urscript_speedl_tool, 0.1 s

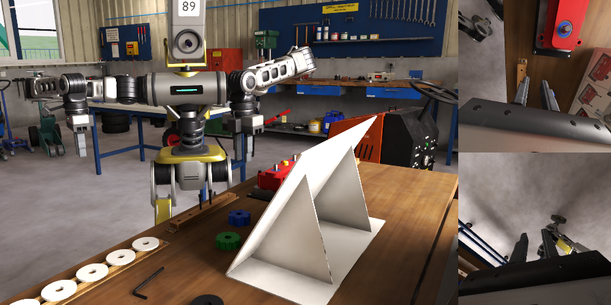R -464 280 1134, 0 100 -1, -53 1 85, 28. L 33 277 1026, 0 100 0, 74 0 -67, 24. Base. Camera 412, 0 25 97, 100 2 0

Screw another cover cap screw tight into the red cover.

speedl(in_tool([0.000, 0.000, 0.000, 0.00, 0.00, 0.00]), a=5) # right
rq_move(191) # right
speedl(in_tool([-0.217, -0.078, -0.010, 0.03, -0.06, -0.60]), a=5) # left
rq_move(200) # left
set_base([0.000, 0.000, 0.00])
